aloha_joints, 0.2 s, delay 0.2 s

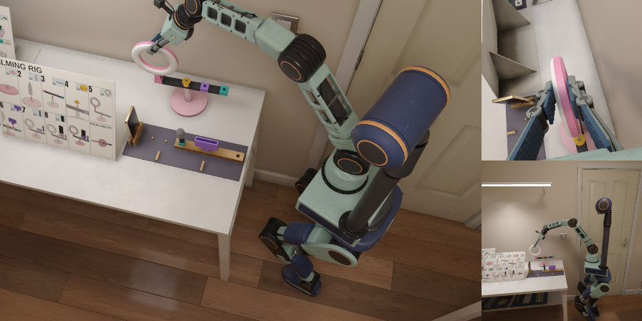R joints -11 32 -18 75 35 45 135, 741 65 285, 55 24 -80, 41 -91 1, 20. Torso joints 284. Base. Camera -65 740 1511, 25 -37 -89, -81 -59 2
[-0.195, 0.552, -0.310, 1.315, 0.614, 0.779, 2.360, 0.15, 0.284, 0.000, 0.000, 0.000]

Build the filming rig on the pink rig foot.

[-0.194, 0.581, -0.305, 1.331, 0.620, 0.752, 2.355, 0.06, 0.283, 0.000, 0.000, 0.000]
